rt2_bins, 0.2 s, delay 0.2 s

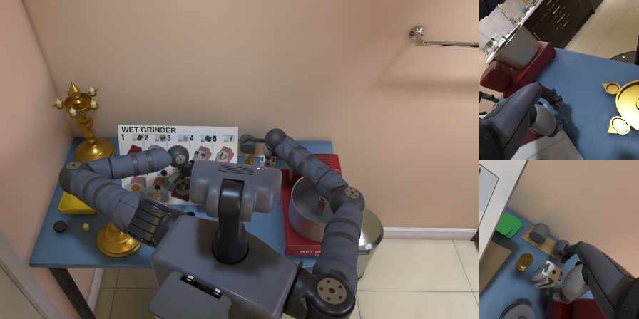R 631 141 111, -1 0 -100, 94 35 0, 60, tips 15 9 124, 24 84 125, 6 84 125, -10 40 66, -22 39 59. L 370 251 56, 0 0 -100, -12 99 0, 20, tips 15 -30 124, 24 -65 125, 6 -65 125, -10 -41 66, -22 -39 59. Base. Camera -359 -203 1254, 60 28 -75, 45 -89 3

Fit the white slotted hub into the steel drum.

0 128 128 120 128 128 128 95 128 128 128 128 128 128 128 128 128 128 128 128 128 128 128 128 128 128 128 128 128 201 128 128 128 128 128 128 128 128 128 128 128 128 128 128 128 128 128 128
